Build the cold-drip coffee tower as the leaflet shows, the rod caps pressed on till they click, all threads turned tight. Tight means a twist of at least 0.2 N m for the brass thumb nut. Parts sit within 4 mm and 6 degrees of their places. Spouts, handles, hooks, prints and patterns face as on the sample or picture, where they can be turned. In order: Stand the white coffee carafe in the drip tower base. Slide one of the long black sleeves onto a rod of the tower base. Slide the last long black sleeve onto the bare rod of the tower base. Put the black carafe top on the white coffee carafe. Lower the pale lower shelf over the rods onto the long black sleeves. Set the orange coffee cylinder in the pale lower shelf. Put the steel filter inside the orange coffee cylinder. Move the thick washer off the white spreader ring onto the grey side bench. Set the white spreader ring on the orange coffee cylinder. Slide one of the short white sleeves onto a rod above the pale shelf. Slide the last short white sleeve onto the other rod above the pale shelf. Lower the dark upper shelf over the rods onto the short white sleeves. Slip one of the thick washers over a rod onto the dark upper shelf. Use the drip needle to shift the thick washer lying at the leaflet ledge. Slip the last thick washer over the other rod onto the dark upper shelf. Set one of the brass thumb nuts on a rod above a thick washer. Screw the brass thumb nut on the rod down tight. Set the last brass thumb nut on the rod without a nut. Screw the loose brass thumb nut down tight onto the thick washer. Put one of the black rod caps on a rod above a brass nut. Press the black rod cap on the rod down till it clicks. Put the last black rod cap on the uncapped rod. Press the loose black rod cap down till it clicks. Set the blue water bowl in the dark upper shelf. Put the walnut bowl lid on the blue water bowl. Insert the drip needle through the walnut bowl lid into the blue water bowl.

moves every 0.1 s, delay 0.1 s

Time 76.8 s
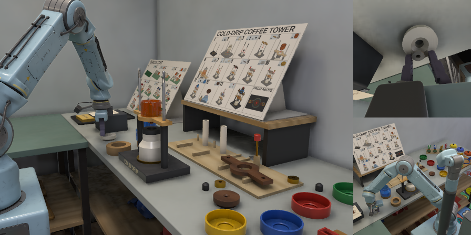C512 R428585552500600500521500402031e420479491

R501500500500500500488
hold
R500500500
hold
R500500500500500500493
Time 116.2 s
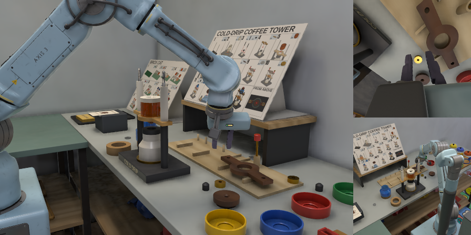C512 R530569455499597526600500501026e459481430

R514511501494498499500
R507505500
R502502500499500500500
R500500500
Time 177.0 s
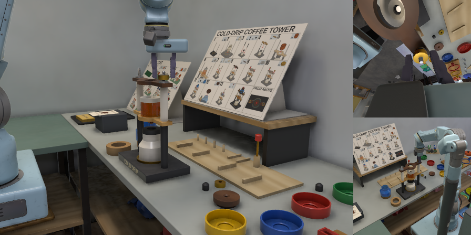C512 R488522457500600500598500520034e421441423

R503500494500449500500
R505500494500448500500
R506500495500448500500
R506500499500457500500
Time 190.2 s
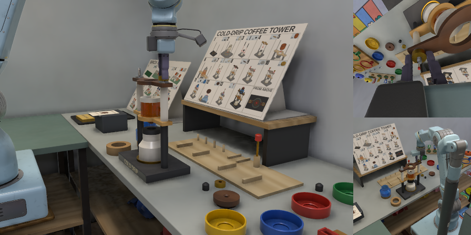C512 R493522455500600500475500597027e419441438

hold
R501501501500499500510
R501500501500499500507
R501500500
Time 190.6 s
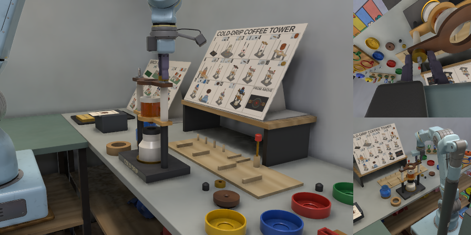C512 R493522454501600500475500597033e419441438

R500500499500498500500e501500495
R502500499500488500500
R504500500500476500500
R505500503500463500500
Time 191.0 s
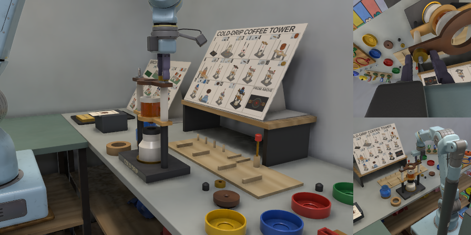C512 R494522454501600500458500591034e420441437

R505500504500453500500
R505500505500449500500
R504500506500448500500
R503500507500447500500
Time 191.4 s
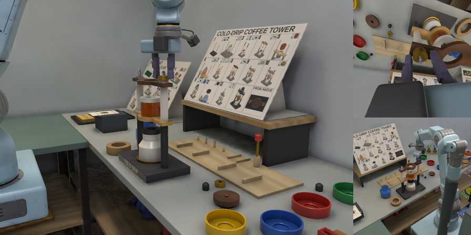C512 R496522456501600501408500539034e423442436

R501500507500445500500
R500500507500445500500
R498500508499445500500
R497500507499446500500
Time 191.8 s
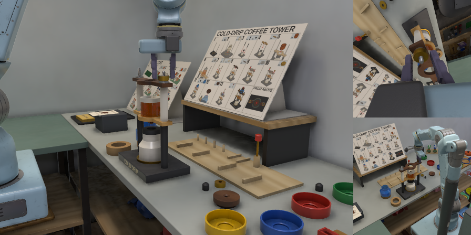C512 R497522459501600501405501469034e424442435

R495501507500445500500e501500492
R494501505500445500500
R493500503500447500500
R492499503500447500500
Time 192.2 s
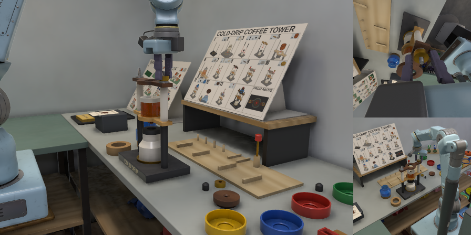C512 R494522462501600501458501409034e424442432

R492499501500447500500
R493500499500448500500
R493500498500449500500
R494500497500450500500
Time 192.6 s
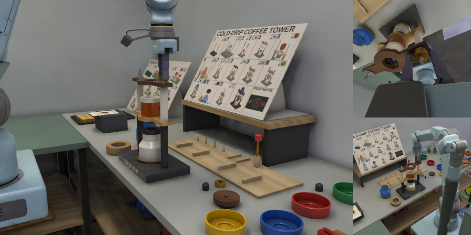C512 R491522462500600501543501410034e422442429

R494500496500450500500
R495500494500450500500
R496500493500450499500e498499490
R498500493500451499500
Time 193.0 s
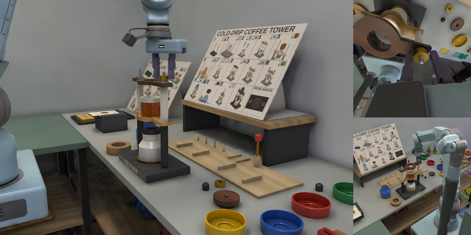C512 R488522460500600501593500463034e421441426

R499500492500450500500
R500500494500451500500
R502500493500451500500
R503500493500450500500
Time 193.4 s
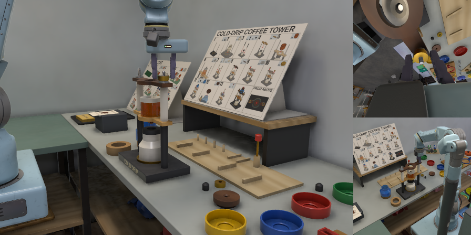C512 R488522457500600500596500528034e421441423

R504500494500450500500
R505500495500449500500
R506500497500454500500
R506500499500463500500e509505489
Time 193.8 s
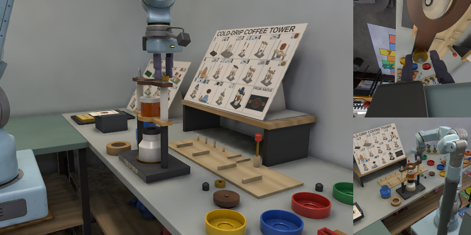C512 R491522454500600500544500590034e424442418

R503500501500476500500
R502500501
R501500501500498500500
hold
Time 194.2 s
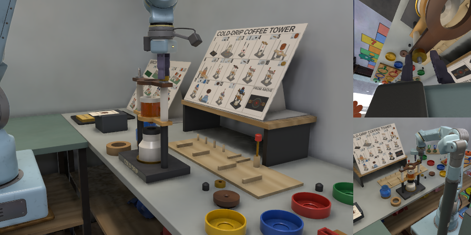C512 R492522454500600500524500597034e425443416

R500500501
R500500501500501500485
hold
hold
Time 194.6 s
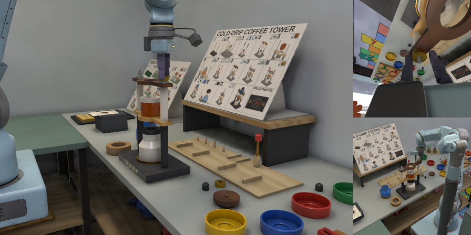C512 R492522454500600500524500597027e425444416

hold
hold
hold
R500500500500503500490
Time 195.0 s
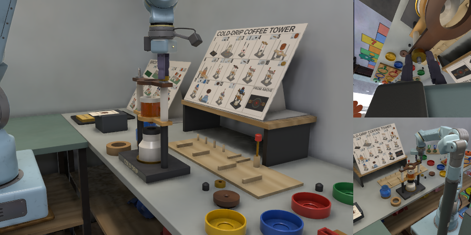C512 R492522455500600500524500597026e426444416

R499501501500514500500
R497501502500527500500
R496501503500540499500
R496501504500548499500
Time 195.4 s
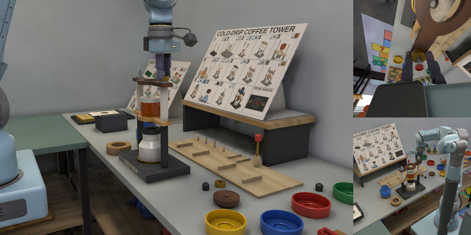C512 R491522455500600500558500581026e424442419

R496501505500550500500
R497501506501550500500
R498501506501550500500
R499501507500550500500
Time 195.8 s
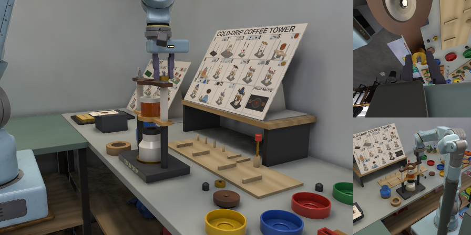C512 R489522457500600500598500519026e421441424

R500501507500550500500
R501501507500550500500
R502501506500549500500e503501504
R504501506500550500500
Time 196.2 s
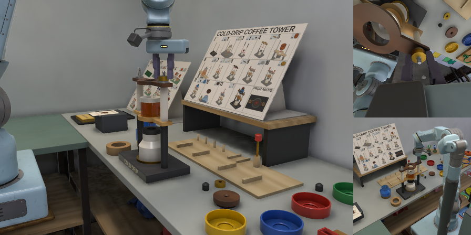C512 R490522459500600500585500447026e421441427

R505501505500550500500
R505501505500551500500
R506501504500550500500
R506501503500551500500
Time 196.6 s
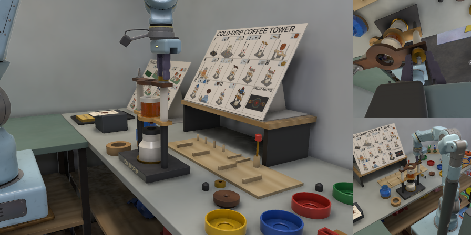C512 R491522461500600500534500406026e422442429

R507501501500552500500
R507501500500553500500
R507501499500552500500
R506501498500553500500
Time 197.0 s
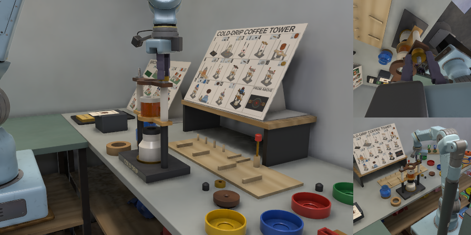C512 R494522461500600500448500414026e424442433

R505501497500552500500
R505501496500553500500e501501502
R504501495500554500500e501500501
R502501495500552500500
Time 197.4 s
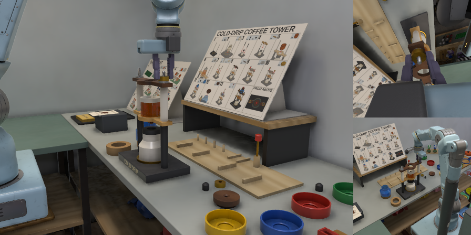C512 R496522459500600500403500476026e424442434

R501501495500552500500
R500501495500553500500
R499501495500553500500
R498501496500553500500
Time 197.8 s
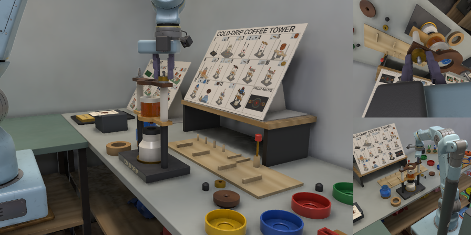C512 R495522456500600501414500552026e422442436

R497501496500553500500
R497501497500548500500
R497501499500539500500
R498501500500525500500
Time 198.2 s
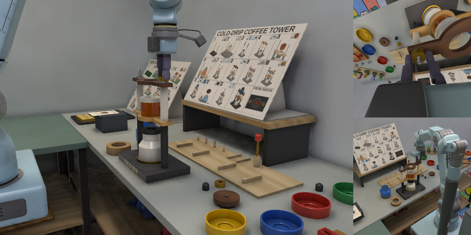C512 R494522455500600501468499595026e420441438

R500501500500512500500
hold
hold
R501501501500500500510
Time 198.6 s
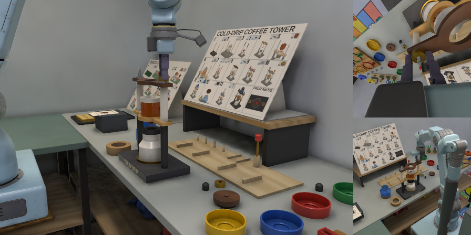C512 R493522455500600501478499598026e420441438

R501501500500500500508
hold
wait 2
R500500500
R501500499500498500500
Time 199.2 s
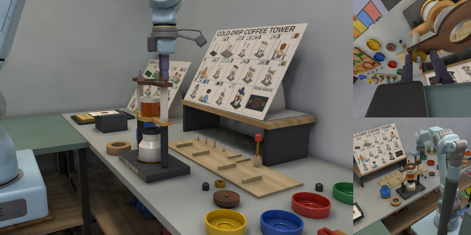C512 R493523455500600501479499598034e420441438

R502500499500489500500
R503500499500478500500
R505500501500465500500
R506500503500454500500e507502494
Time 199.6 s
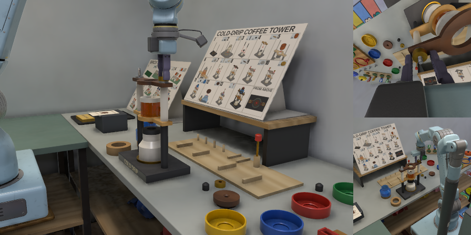C512 R494523454500600501463500593034e420441438

R505500505500450500500e507502493
R504500506500448500500
R503500507500447500500
R502500508500447500500
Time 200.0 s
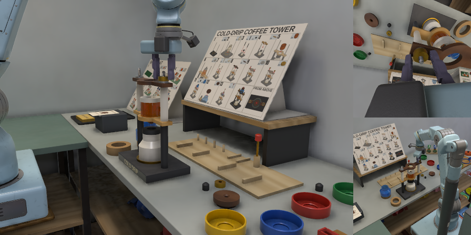C512 R496523456500600501410500544034e423442436

R500500508500447500500
R499500508500447500500
R498500506500447500500
R496500506500447500500
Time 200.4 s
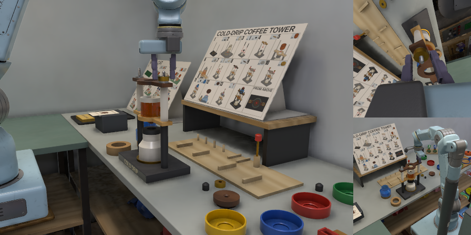C512 R496522460500600501410501457034e425443434

R494500505500447500500
R493500504500447500500
R493500503500447499500
R493500502500447499500e497499491
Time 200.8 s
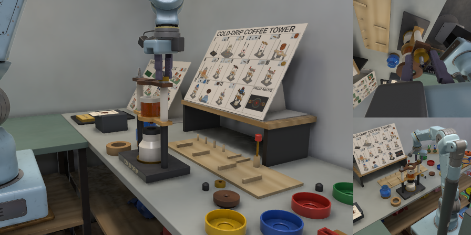C512 R494523462500600501467501406034e424442432

R492500500499446500500
R493500498499448500500
R493500498500449500500
R494500496500450500500
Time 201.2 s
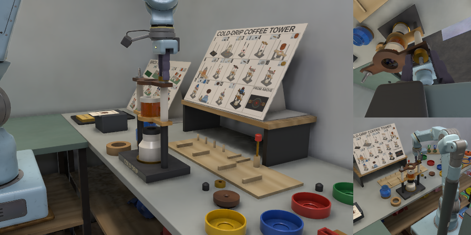C512 R491523462500600500536500407034e423442429

R495500494500450500500
R496500494500450500500
R497500493500449500500
R498500493500449500500
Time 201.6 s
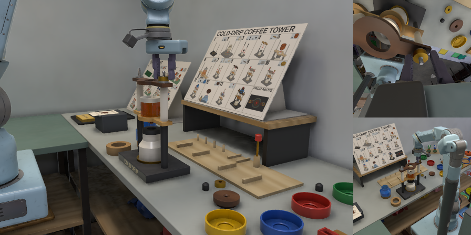C512 R489523460500600500590500456034e421441427

R499500493500449500500e501501489
R501500493500449500500
R503500492500450500500
R504500494500449500500
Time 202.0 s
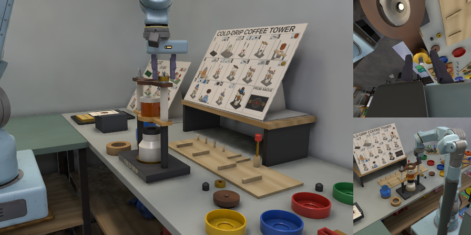C512 R489523457500600500595500531034e421441423

R505500495500450500500
R506500496500450500500
R506500498500457500500
R505500501500468500500
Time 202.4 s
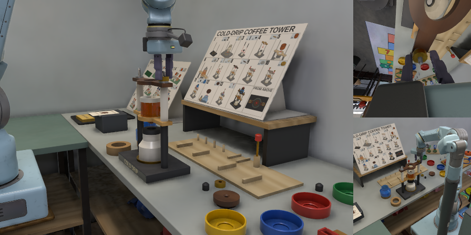C512 R491523454500600500547500588034e424443418

R503500501500483500500
R501500501500494500500
hold
hold
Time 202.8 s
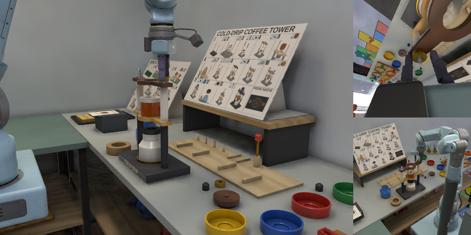C512 R492523454500600500518500598034e426444416

R501500501501501500485
hold
hold
hold
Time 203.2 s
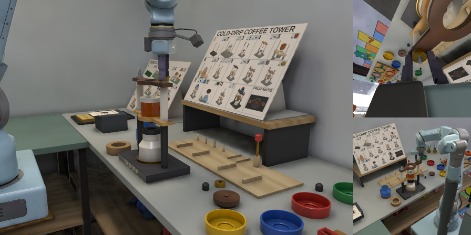C512 R492523454500600500518500598028e426444416

R500500501
hold
R500500501500505500500
R499500502500516500500
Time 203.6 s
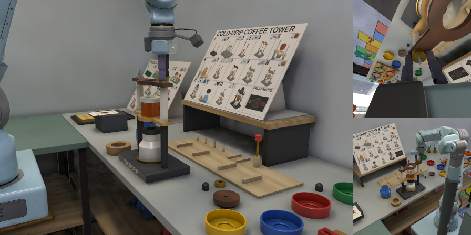C512 R492523454500600500520500598028e426444416

R497501503500529500500
R496501504500542500500
R496501505500549500500e494497509
R496501506500553500500e495497509
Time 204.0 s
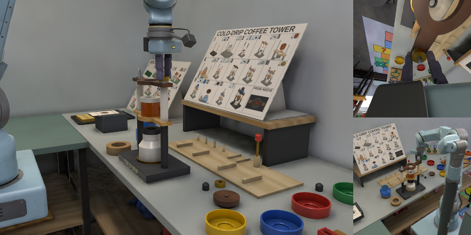C512 R490523455500600500563500578028e423442420

R498501507500552500500e496498510
R499501508500551500500e498498510
R500501508500551500500e499499509
R501501508500550500500
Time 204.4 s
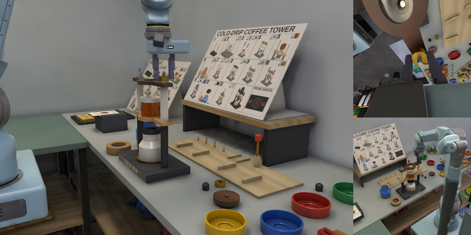C512 R489523457500600500599500512028e422441424

R502501508500551500500
R504501507500550500500
R505501506500550500500
R505501506500550500500
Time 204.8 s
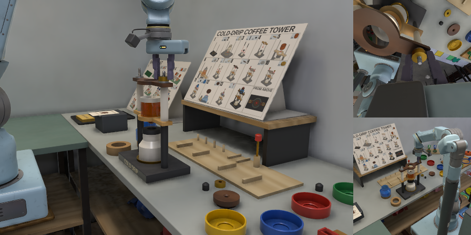C512 R489523460500600500586500448028e422441427

R506501504501551500500
R507501504501553500500
R508501502500553500500
R508501501500553500500
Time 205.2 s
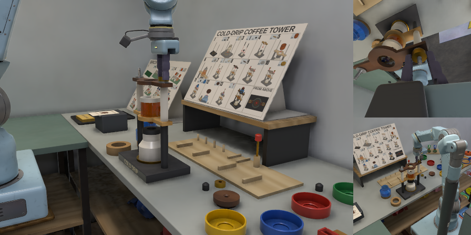C512 R492523461500600500517500401028e423442431

R508501500501553500500
R507501498501552500500e504502502
R507501497500553500500
R506501496500554500500
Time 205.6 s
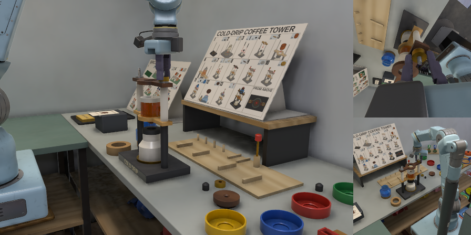C512 R494523461500600500451500413028e424442433

R505501495500554499500
R504501495500555499500
R502501494500554500500
R501501495501551500500
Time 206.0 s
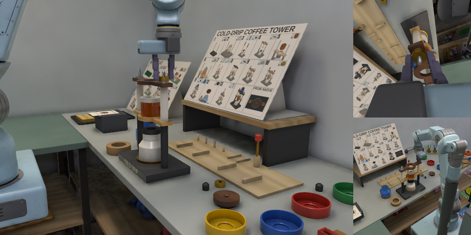C512 R496523459500600500401500485028e424442435

R500501496500542500500
R500501497500529500500
R500501499500515500500
hold
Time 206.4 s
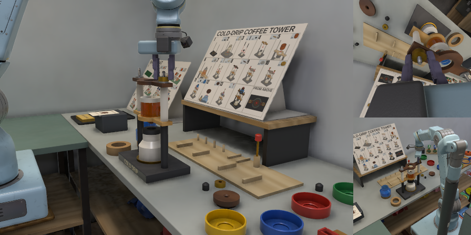C512 R496523457500600500407500536028e423442437

hold
R500501501500500500510
R501500501500500500506
R501500500
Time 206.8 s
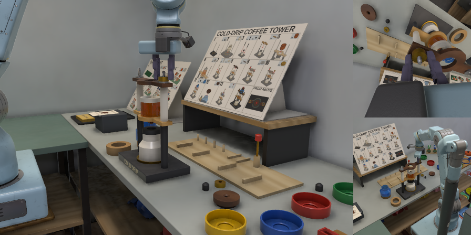C512 R496523457500600500409500540031e423442437

R502500499500498500500
R502500500500489500500
R502500503500478500500
R501500505500465500500
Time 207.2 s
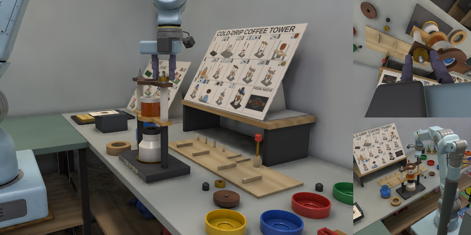C512 R497523457500600500405500530034e424443437

R501500506500454500500e503501493
R499500507500450500500e503500492
R498500506500451500500
R496500505500461500500
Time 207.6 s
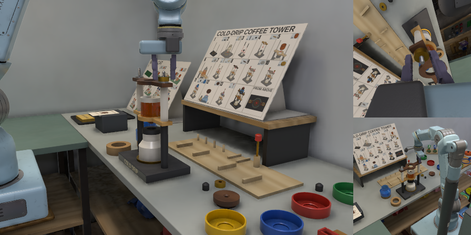C512 R497523459500600500404500472034e425443434

R496500502500471500500
R497500500500485500500
R499500500500495500500
hold
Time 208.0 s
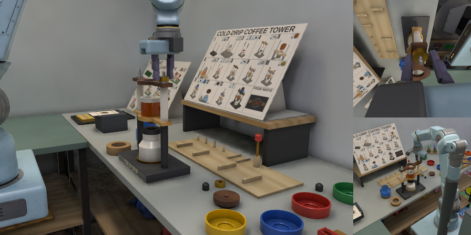C512 R495523460500600501425501433034e424442433

R500500500500500500500
hold
R500500500500500500485
hold
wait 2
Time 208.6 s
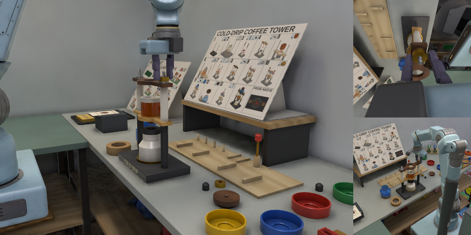C512 R495523460500600500426501433029e424442433

hold
hold
R501500501500502500500
R502501499500512500500
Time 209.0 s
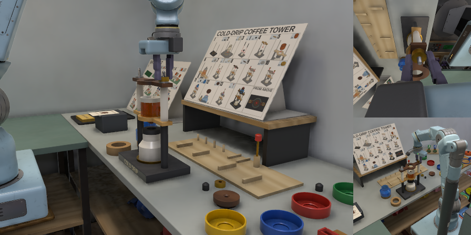C512 R495523460500600500426500433027e424442433

R502502498500524500500
R502502496500538500500
R502503495500548500500
R501505494500553500500
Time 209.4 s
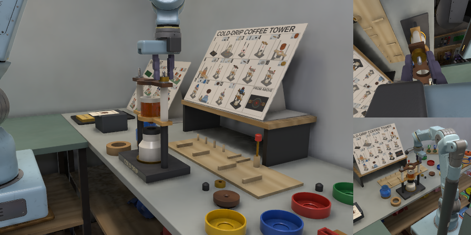C512 R496523459500600500408500461027e424442434

R500506494500553500500
R499507495500547500500
R499507496500536500500
R499508498500523500500
